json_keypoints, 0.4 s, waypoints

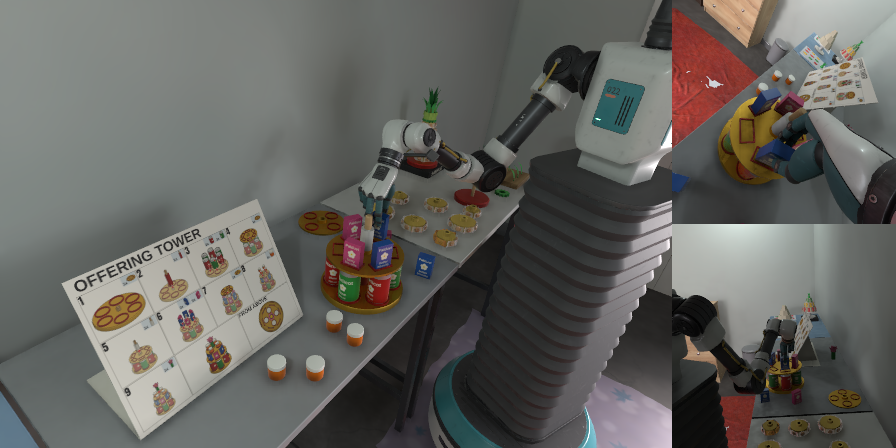R 531 -246 179, -3 1 -100, 89 45 -2, 17, tips 15 29 125, 24 60 126, 6 62 125, -10 43 56, -22 42 51. Base. Camera 1135 524 721, -45 -74 -50, -87 49 6
{"arm": {"points": [534.2, -247.9, 298.8, 514.3, -254.8, 179.2, 547.4, -238.2, 178.5], "thumb": [15.2, 28.9, 124.5], "index": [24.3, 60.3, 125.9], "middle": [6.1, 61.7, 125.1], "ring": [-10.0, 42.6, 56.0], "little": [-22.0, 42.1, 50.6]}, "base": [0.0, 0.0, 0.000]}

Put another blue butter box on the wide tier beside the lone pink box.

{"arm": {"points": [536.3, -248.0, 294.0, 522.1, -251.1, 174.4, 542.3, -241.2, 173.8], "thumb": [17.0, 41.8, 121.4], "index": [22.9, 52.9, 123.7], "middle": [6.4, 56.3, 123.1], "ring": [-10.5, 42.0, 56.6], "little": [-21.6, 42.1, 50.5]}, "base": [0.2, 0.1, 0.000]}
